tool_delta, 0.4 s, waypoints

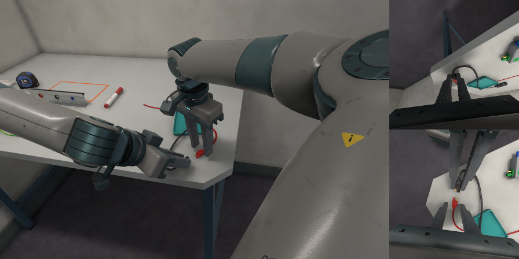R 0 435 461, 7 99 7, -71 0 71, 40. L -52 434 411, 49 72 49, -70 0 71, 16. Camera 461, -3 63 78, 100 5 0

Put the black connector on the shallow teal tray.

R419423424 L424549504466500465484
